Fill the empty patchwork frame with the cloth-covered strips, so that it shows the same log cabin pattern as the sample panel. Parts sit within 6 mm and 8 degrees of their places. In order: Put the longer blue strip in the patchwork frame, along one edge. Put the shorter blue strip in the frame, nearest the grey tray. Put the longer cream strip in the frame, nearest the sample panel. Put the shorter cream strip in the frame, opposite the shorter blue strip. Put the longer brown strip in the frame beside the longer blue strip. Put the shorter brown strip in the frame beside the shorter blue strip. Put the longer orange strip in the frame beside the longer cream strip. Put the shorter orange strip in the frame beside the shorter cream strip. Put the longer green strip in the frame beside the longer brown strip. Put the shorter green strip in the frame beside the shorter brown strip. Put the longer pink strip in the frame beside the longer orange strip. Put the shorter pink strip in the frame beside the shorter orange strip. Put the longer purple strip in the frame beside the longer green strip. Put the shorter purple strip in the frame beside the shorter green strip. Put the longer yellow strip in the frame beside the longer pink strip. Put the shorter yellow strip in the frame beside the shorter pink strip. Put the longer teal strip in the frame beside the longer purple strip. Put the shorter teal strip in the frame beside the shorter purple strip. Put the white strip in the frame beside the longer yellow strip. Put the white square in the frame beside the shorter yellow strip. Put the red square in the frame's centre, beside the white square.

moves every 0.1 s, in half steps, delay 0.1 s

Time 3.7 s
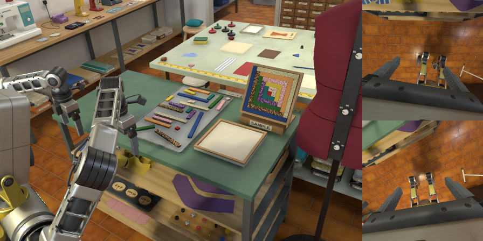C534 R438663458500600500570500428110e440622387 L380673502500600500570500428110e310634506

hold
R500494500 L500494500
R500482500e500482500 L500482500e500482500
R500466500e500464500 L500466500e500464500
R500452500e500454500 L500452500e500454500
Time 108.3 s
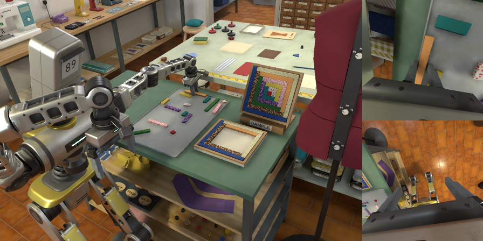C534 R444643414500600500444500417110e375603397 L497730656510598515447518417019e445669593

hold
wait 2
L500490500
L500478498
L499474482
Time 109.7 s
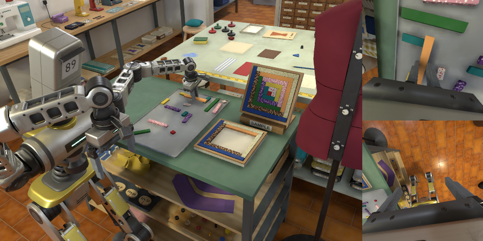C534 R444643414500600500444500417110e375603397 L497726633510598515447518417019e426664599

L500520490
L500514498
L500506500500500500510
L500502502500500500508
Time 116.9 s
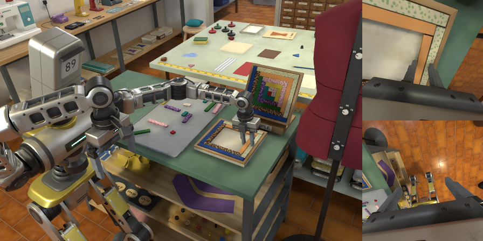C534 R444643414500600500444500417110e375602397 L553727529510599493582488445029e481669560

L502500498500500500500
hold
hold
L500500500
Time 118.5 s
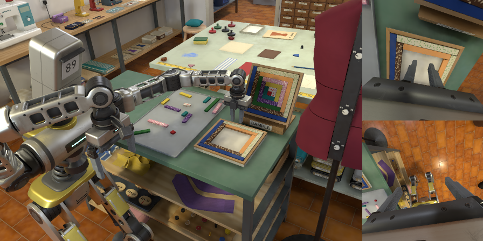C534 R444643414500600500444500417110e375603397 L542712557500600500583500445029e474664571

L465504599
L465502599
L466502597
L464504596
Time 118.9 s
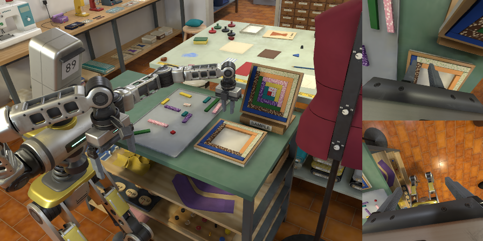C534 R444643414500600500444500417110e375603397 L535713578500600500583500445029e464664581

L465504599
L465504599500498500500
L466504597
L464504596
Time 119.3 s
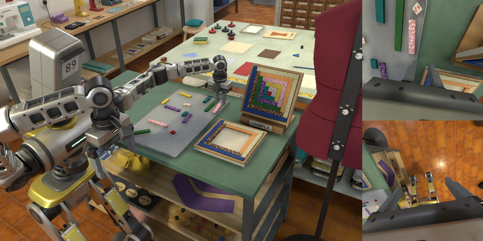C534 R444643414500600500444500417110e375603397 L527714599500600500584500445029e457663587

L466502595
L472502579
L479502559
L489502532
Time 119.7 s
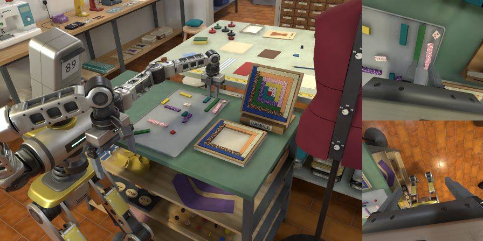C534 R444643414500600500444500417110e375603397 L520714617500600499584500445029e454663589

hold
L500500500
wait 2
L501536512
L501570520
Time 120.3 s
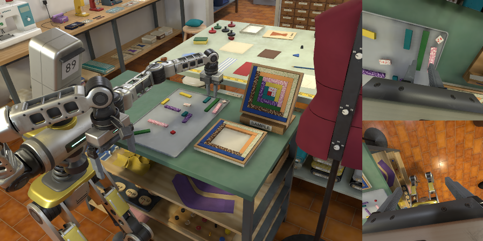C534 R444643414500600500444500417110e375603397 L519714619500600500584500445029e454663589

L501574516
L500558506
L500534500
L500514500
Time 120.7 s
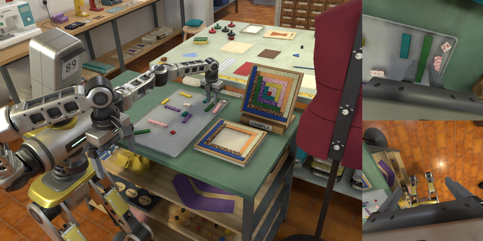C534 R444643414500600500444500417110e375603397 L519728622500600500584500445029e457665587

hold
L500500500
L500500500500500500471
hold
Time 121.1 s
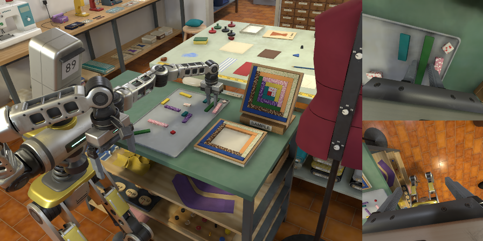C534 R444643414500600500444500417110e375603397 L519730622500600500584500445029e458665587

hold
hold
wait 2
L500484500
L500466498
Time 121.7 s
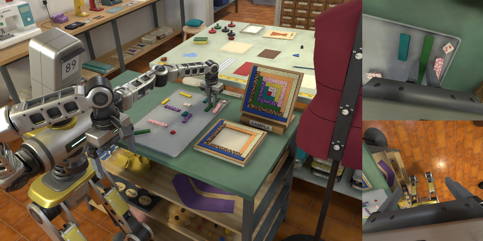C534 R444643414500600500444500417110e375603397 L519730622500600500584500445018e458665587

L500452492500504500500
L503446480500510500500
L506444464500518500500
L504448452500524500500
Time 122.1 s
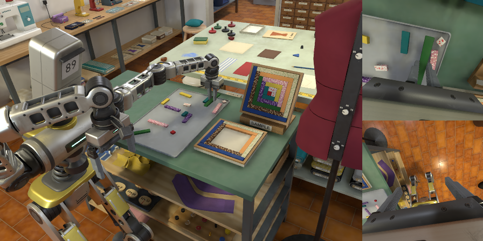C534 R444643414500600500444500417110e375603397 L520719619500600500581500441018e455663588

L507468440500530500500e481504511
L507488432500534500500
L509498426500536500500
L507498426498536500500
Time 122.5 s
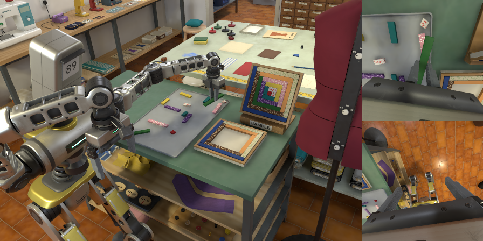C534 R444643414500600500444500417110e375604397 L521713606500600501565500424018e451664590

L507498426498538502500
L509498426500538502500
L509498426500536500500
L507498428498536500500
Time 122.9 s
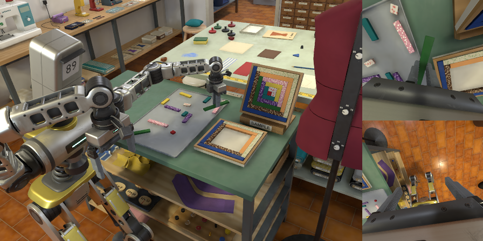C534 R444643414500600500444500417110e375603397 L523713590500600501542501409018e451663590

L509498428498536500500
L509498428500536500500
L509498428500536500500
L507498428500538500500
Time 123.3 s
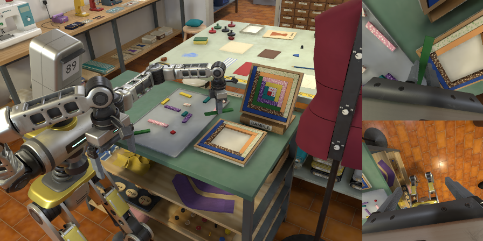C534 R444643414500600500444500417110e375603397 L525712575500600500517500401018e454664589

L509498426500538500500
L509498426500536500500
L509498428498536500500e527496479
L507498428498536500500e529496477
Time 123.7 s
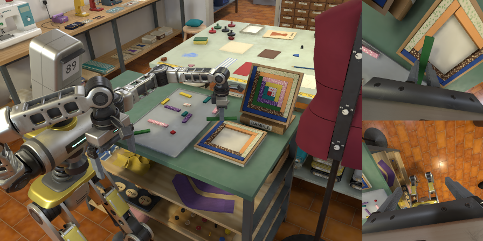C534 R444643414500600500444500417110e375603397 L527712559500600500489500401018e459664585

L507498428500536500500e531498475
L509498428500536500500e531500471
Re500498498 L509496428500536500500e533498470
L507498430500536500500e534500468
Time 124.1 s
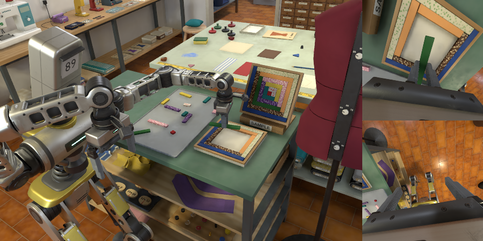C534 R444643414500600500444500417110e375602397 L529711544500600500463500407018e466664580

Re500504500 L507498440500530500500e527500471
L504498456500522500500
L503498476498512500500
hold
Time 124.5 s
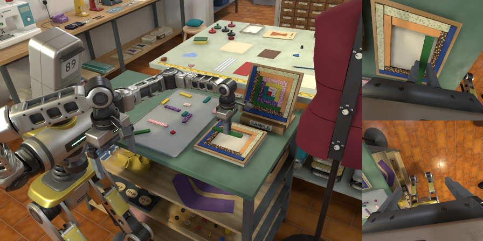C534 R444643414500600500444500417110e375602396 L530711533500600500445500416018e471664574

hold
hold
hold
L491538486488500503500
L481572475476500507500
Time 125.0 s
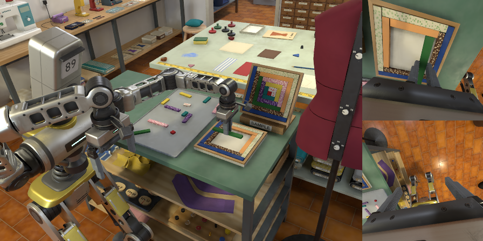C534 R444643414500600500444500417110e375602396 L530711532500600500445500417018e472664574

L485572481478500503500
L494544494488500495500
L496522500
L496510504
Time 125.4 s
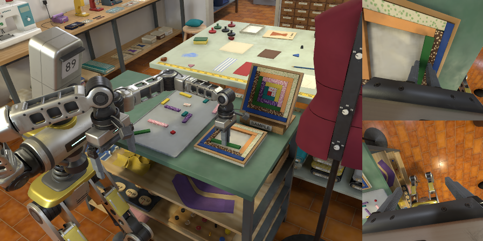C534 R444643414500600500444500417110e375602396 L528724529499599487445488418018e469666577

L498508502504500506500
L498510500507500512500
L500508498506500510500
hold
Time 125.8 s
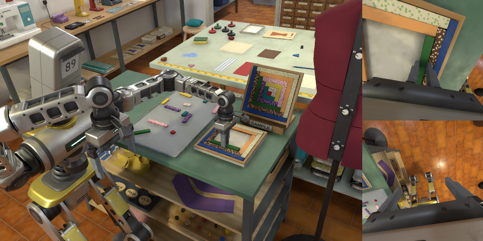C534 R444643414500600500444500417110e375602396 L527726529495599489445488417018e470666575

hold
hold
L500500502502500500511
hold
